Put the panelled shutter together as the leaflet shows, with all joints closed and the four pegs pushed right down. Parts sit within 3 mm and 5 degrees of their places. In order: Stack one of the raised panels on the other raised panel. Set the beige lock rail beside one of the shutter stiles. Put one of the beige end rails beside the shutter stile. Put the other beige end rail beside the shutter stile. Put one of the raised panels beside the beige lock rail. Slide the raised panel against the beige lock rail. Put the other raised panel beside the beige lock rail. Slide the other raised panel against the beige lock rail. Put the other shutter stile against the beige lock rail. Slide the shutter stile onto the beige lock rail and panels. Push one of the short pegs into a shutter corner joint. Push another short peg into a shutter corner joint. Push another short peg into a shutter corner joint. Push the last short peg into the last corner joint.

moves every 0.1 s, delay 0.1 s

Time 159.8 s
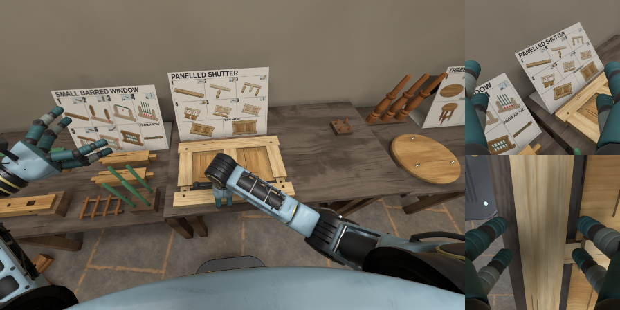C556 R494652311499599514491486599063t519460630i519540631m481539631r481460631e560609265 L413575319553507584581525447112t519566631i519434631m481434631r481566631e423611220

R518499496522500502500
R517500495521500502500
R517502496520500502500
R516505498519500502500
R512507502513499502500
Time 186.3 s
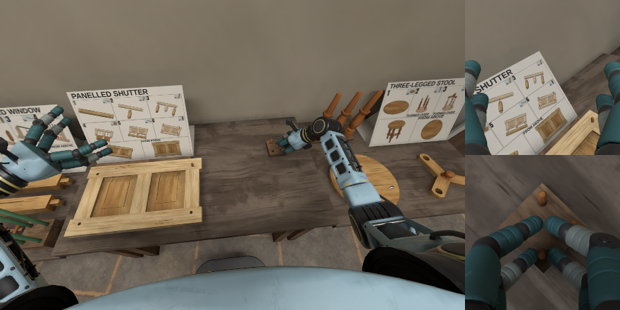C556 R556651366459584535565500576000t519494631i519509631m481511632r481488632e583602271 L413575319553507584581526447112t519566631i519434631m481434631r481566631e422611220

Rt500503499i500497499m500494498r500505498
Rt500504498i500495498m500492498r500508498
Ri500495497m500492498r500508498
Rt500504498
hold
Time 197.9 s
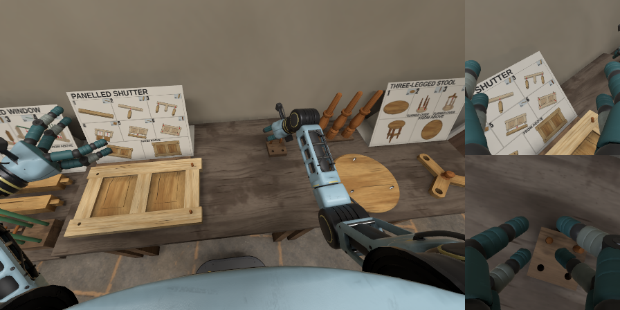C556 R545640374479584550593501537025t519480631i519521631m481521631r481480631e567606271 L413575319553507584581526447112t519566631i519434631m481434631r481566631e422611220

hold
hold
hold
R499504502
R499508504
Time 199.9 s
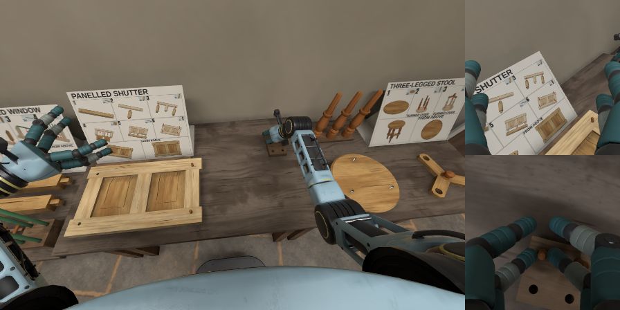C556 R545651378481584551594500534011t519487631i519514631m481513631r481487631e565605273 L413575319553507584581526447112t519566631i519434631m481434631r481566631e422611220

Rt500504500i500496500m500499500r500499500
Rt500504501i500496501m500501500r500499500
Rt500504501i500496501
Rt500504500i500495500
R500499499t500502499i500497499m500496499r500503499
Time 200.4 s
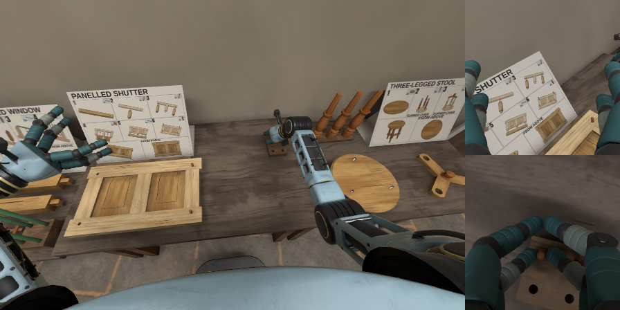C556 R545651378481584551594500534000t519494632i519508632m481512632r481486631e565605273 L413575319553507584581525447112t519566631i519434631m481434631r481566631e422611220

Rt500505497i500492496m500490496r500509497
Rt500504498i500494497m500492497r500507498
Rm500494498
Rm500494498
Ri500495498
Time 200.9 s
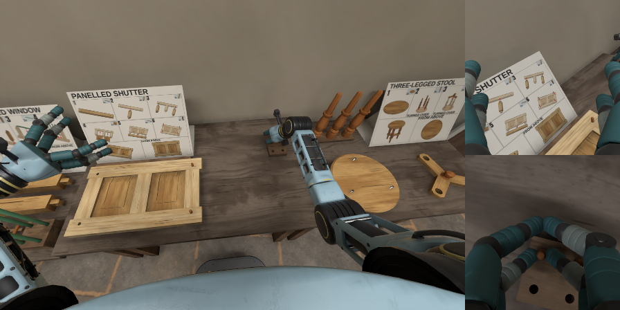C556 R545651378481584551594500534000t519495631i519507631m481510631r481488631e564605273 L413575319553507584581526447112t519566631i519434631m481434631r481566631e422611220

hold
R501498499
R501494499t500503499i500496498
R501488499e505498502
R500480499
R500470499t500502499
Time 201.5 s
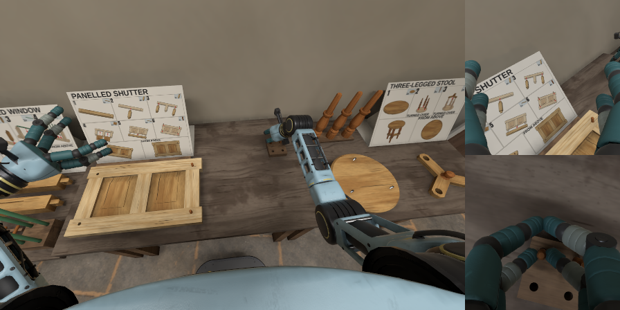C556 R546648378482584551594500534000t519495631i519507631m481510631r481488631e565605273 L413575319553507584581526447112t519566631i519434631m481434631r481566631e422611220

R499460498
R496459488
R489467471i500496498
R483481456
R479492447
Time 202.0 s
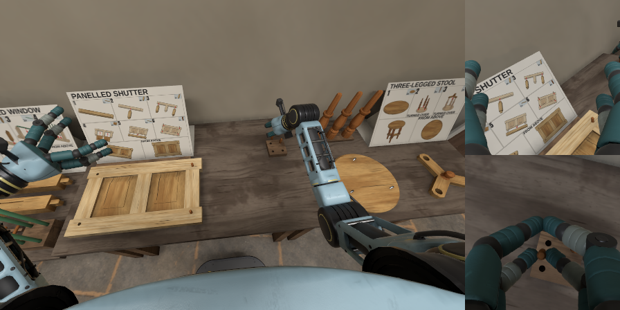C556 R544635374482584551594500534000t519494631i519507631m481510631r481488631e566606272 L413575319553507584581525447112t519566631i519434631m481434631r481566631e422611220

R481499451
R485502461
R490502475
hold
hold
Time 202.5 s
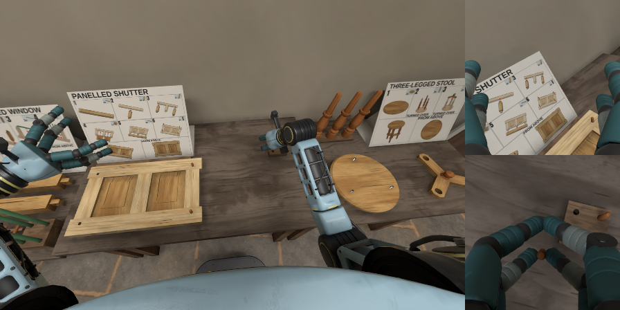C556 R536633356482584551594500534000t519495631i519507631m481510631r481488631e566611258 L413575319553507584581525447112t519566631i519434631m481434631r481566631e422611220

hold
hold
hold
Rt500502499 B500502506
Ri500497498 B500506516
B500511528
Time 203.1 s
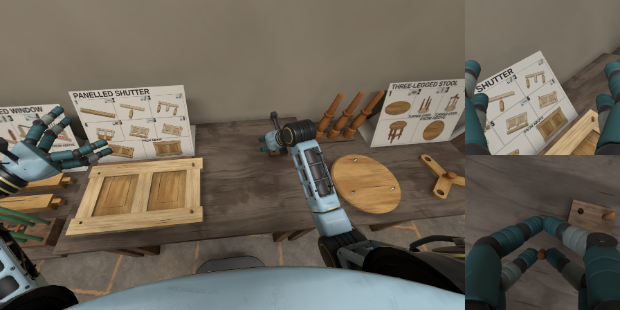C556 R536634356481584551594501534000t519494631i519507631m481510631r481488631e565612257 L413575319553507584581526447112t519566631i519434631m481434631r481566631e422611220

B499515538
B499518548
B499521557
B499524564
B498526570
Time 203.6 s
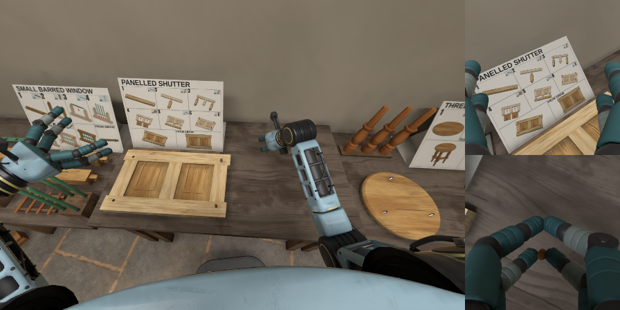C556 R536634355481584551594500534000t519495631i519508630m481510631r481488631e567612256 L413575319553507584581526447112t519566631i519434631m481434631r481566631e424611222

B498528574
B498529577
B498529577
B498528576
B498527574
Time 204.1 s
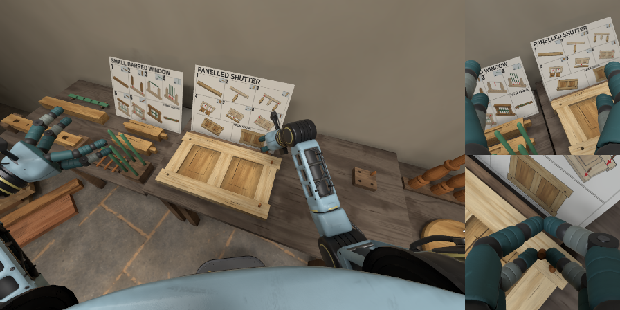C556 R536634355482584551594500534000t519495631i519508630m481510631r481488631e568612255 L413575319553507584581525447112t519566631i519434631m481434631r481566631e424611222

B498526569
B498524563
B499521555
B499517546
B499513536
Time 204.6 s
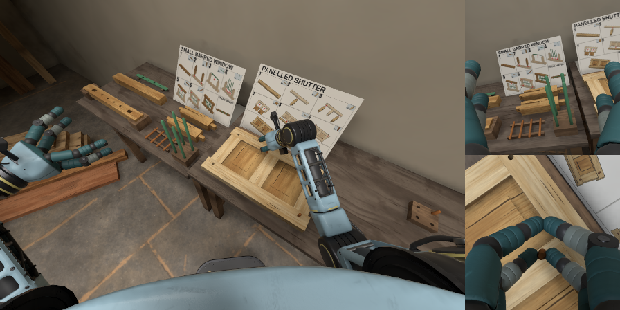C556 R536633356482584551594500534000t519495631i519508630m481510631r481488631e568612256 L413575319553507584581525447112t519566631i519434631m481434631r481566631e424611221

B500509525
B500505514
hold
hold
hold
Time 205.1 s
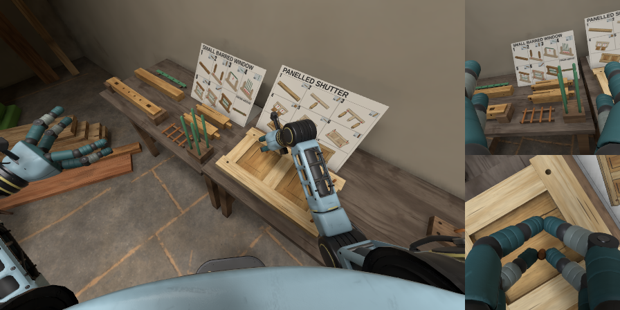C556 R536634356482584551594500534000t519495631i519508630m481510631r481488631e566612258 L413575319553507584581525447112t519566631i519434631m481434631r481566631e423611220

hold
hold
R499502505
R497504513
R495509525
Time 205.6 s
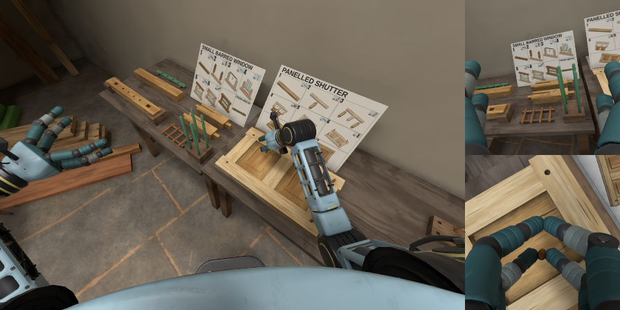C556 R536634357481584551594500534000t519495631i519508630m481510631r481488631e565612258 L413575319553507584581525447112t519566631i519434631m481434631r481566631e422611220

R493512534
R493511533i500496499
R494508526
R497504514
hold
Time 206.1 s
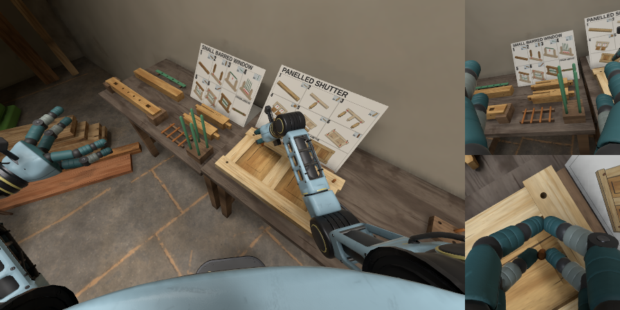C556 R533638369481584551594500534000t519495631i519508631m481510631r481488631e562608267 L413575319553507584581525447112t519566631i519434631m481434631r481566631e422611220

hold
hold
hold
R499500504
R497499509
R494499518
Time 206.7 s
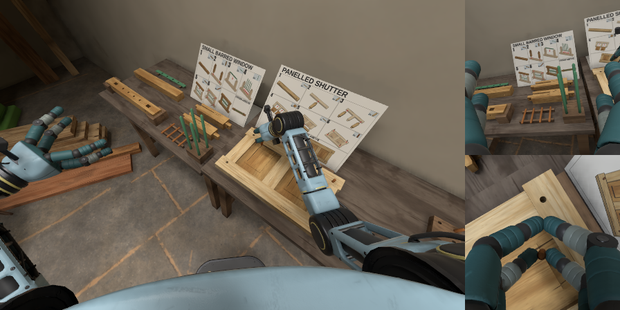C556 R533639370481584551594500534000t519495631i519508631m481510631r481488631e561608269 L413575319553507584581525447112t519566631i519434631m481434631r481566631e422611220

R491500525
R489500531499500500500
R488500534
R489501533
R490503529
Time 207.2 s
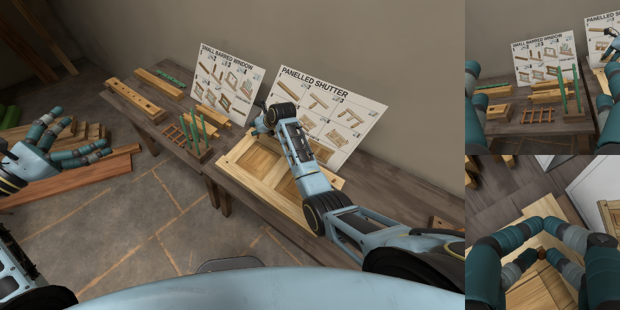C556 R529639381481585550594501534000t519495631i519508631m481510631r481488631e557601279 L413575319553507584581526447112t519566631i519434631m481434631r481566631e422611220

R493508519
R497511509t500501499
R500510503
hold
Rt500502499
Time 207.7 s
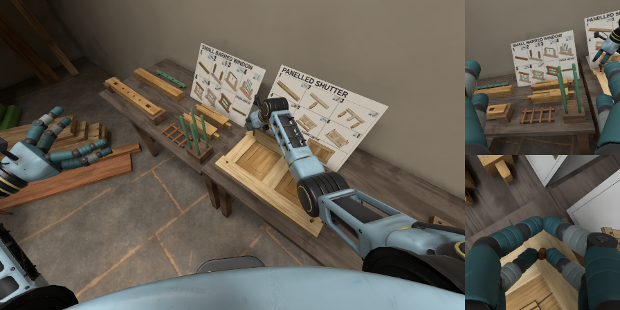C556 R527643389481585550594501534000t519494630i519507631m481510631r481488631e554595287 L413575319553507584581525447112t519566631i519434631m481434631r481566631e423611219

R501500499500500501500
hold
hold
hold
R501500498
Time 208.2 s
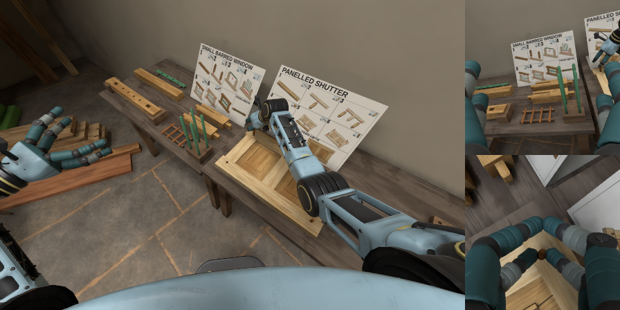C556 R527643389481584550594501534000t519494630i519507631m481510631r481488631e554595287 L413575319553507584581525447112t519566631i519434631m481434631r481566631e422611220

hold
R501502498
R501504498
R501506498
R501506499
R500505499
R500505499
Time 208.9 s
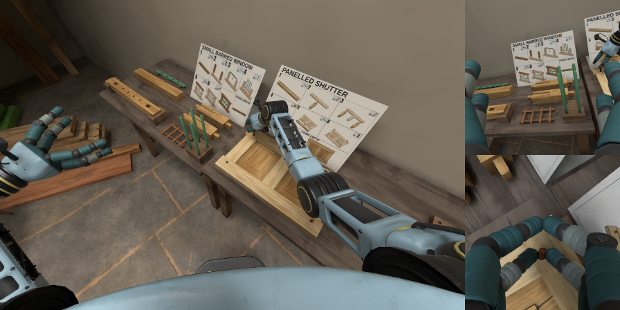C556 R527645389481585550594501534000t519494630i519507631m481510631r481488631e554595286 L413575319553507584581525447112t519566631i519434631m481434631r481566631e422611220

R501506499
R501506499
R501506499
R501506499
R501506499
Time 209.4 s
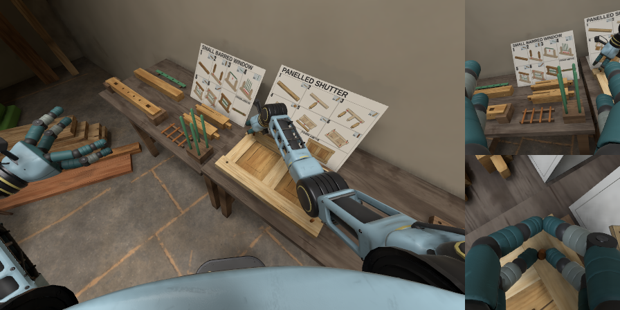C556 R527648389481584550594501534000t519494630i519507631m481510631r481488631e553595287 L413575319553507584581525447112t519566631i519434631m481434631r481566631e422611220

R500505499
R500505499
R501506499
R501505499
hold
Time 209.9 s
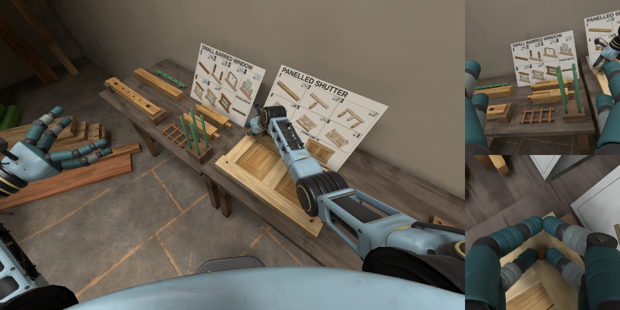C556 R527651389481585550594501534000t519494630i519507631m481510631r481488631e553595287 L413575319553507584581526447112t519566631i519434631m481434631r481566631e422611220

hold
hold
Rt500501499i500498498m500495498r500504498
Rt500495500i500504500m500501499r500500499
Rt500488501i500511501m500507500r500495500
Rt500487501i500512501m500509500r500494500
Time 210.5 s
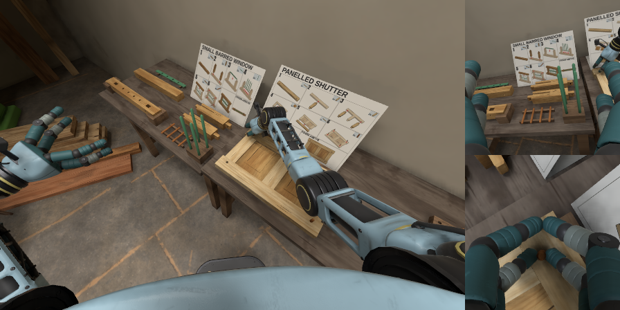C556 R527651389481585550594501534001t519492630i519509630m481511631r481487631e553595287 L413575319553507584581525447112t519566631i519434631m481434631r481566631e422611220

Rm500509501r500494501
Rm500508501r500496500
R501500499m500507501
Rr500499500
R501496499t500501500i500499500m500505501
R501489499i500499500
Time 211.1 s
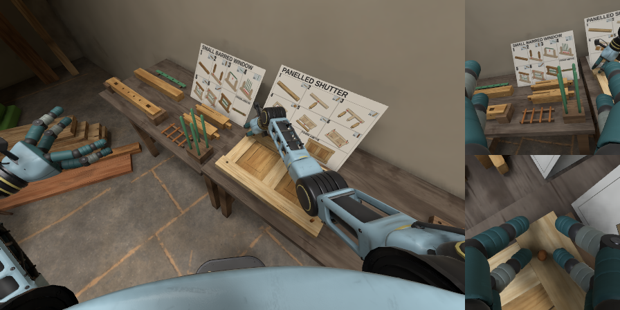C556 R527651389481584550594501534023t519480631i519520631m481519631r481481631e553595287 L413575319553507584581525447112t519566631i519434631m481434631r481566631e423611220

R503476498t500499500i500501500r500499500
R507461495m500499500
R518458487500502500500
R533468477500504500500r500499500e523518479
R547483469500506500500
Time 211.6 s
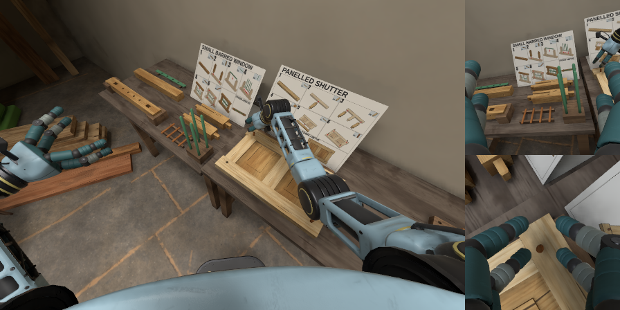C556 R529641387481584550594501534024t519479631i519520631m481522632r481480631e555597285 L413575319553507584581525447112t519566631i519434631m481434631r481566631e423611220

R555494464500507500500m500499500
R558499463500507500500
R558500462500508500500
R557500462500508500500
R557501462499508500500
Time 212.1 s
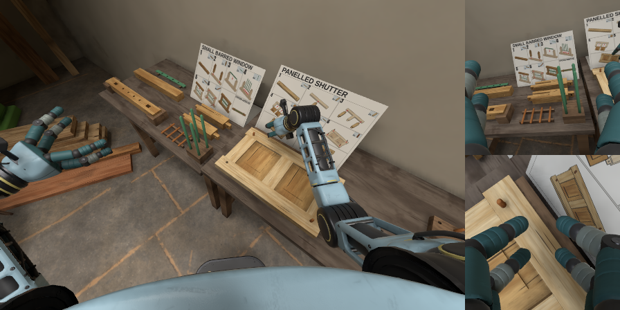C556 R550637373486584552597501524025t519479631i519521631m481521631r481479631e567607270 L413575319553507584581526447112t519566631i519434631m481434631r481566631e422611220

R558501462499507499500
R558501462499507499500
R558501462500507499500
R558501462500508500500
R558500462500508500500e522499464
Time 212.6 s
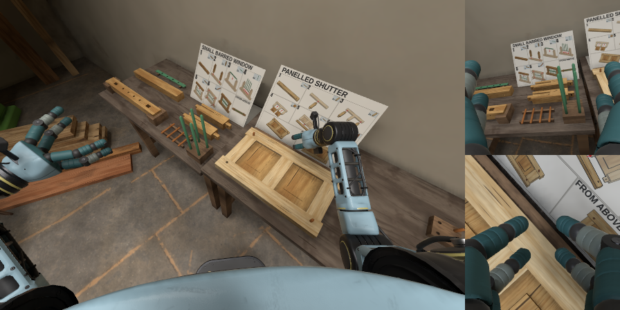C556 R573637357492584553599501514025t519479631i519521631m481521631r481479631e577610254 L413575319553507584581526447112t519566631i519434631m481434631r481566631e422611220

R558500462500508500500
R558500462500508499500
R558500462500508499500
R557501462499508499500
R557501462499507499500
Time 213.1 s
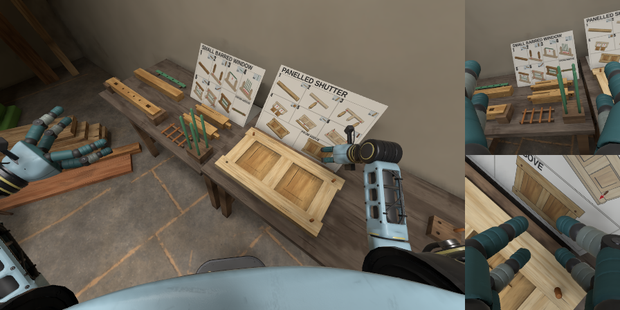C556 R597637342498584554600501503025t519479631i519521631m481521631r481479631e584610239 L413575319553507584581526447112t519566631i519434631m481434631r481566631e422611220

R557501462499507500500
R558500462500508500500
R557500462500508500500
R557500462500508499500
R557500462500508499500
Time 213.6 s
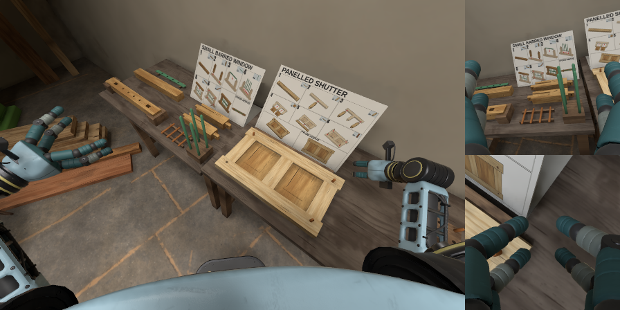C556 R621638326503584554600502492025t519479631i519521631m481521631r481479631e587607228 L413575319553507584581526447112t519566631i519434631m481434631r481566631e422611220

R557500462500508499500
R557500462500508499500
R556501462499507499500
R556501462499507499500
R556500463500508499500
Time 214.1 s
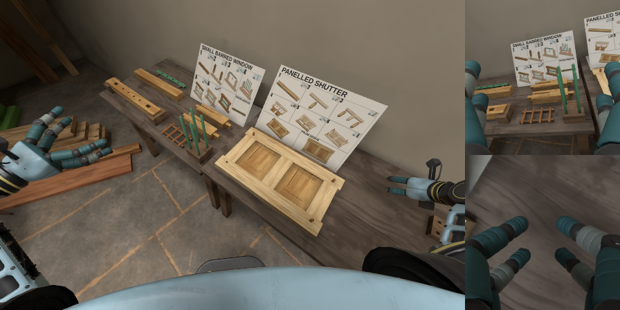C556 R645638310509584553598501481025t519479631i519521631m481521631r481479631e591604223 L413575319553507584581526447112t519566631i519434631m481434631r481566631e422611220

R556500463500508499500
R556500463500508499500
R556500462500508499500
R556500462500508499500
R555501463500508499500
